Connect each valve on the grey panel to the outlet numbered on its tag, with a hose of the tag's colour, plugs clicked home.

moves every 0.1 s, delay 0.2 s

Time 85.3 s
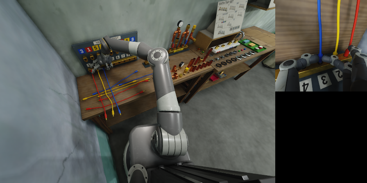C556 R420657418463592508412468465006t500482658i530594677m500512660r470595677e527584357

R501501500504501504500t500498500m500501500e517503502
R502503499507501508500t500497500m500503500
R502505499507501510500t500496500m500504500
R501506498506502509500t500496500i500509496m500506499r500509496
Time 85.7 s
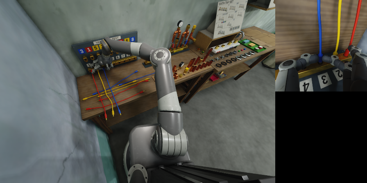C556 R420657418459590513413466464009t500481658i530594677m500513661r470595677e531585357

R500504498504501505500t500499500i500517491m500505500r500517491
R500502498501500502500i500521487m500505500r500517490
Ri500518487m500502500r500514491
Rt500501500i500512491m500499500r500512491
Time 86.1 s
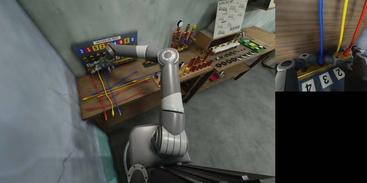C556 R421659418450584520416460463018t500478658i530606671m500519660r470606671e541585357

Ri500509493r500511491
Rr500506495
Rt500505500i500503497m500495500r500506494
hold
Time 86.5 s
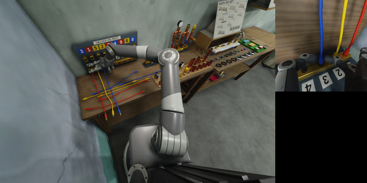C556 R421659418450584520417459463017t500479658i530623659m500519660r470619662e541586357

Rm500495500
Rt500500499i500502498m500497498
Rt500505497i500500499m500489494r500502498
Rt500510494i500497503m500482489r500498501
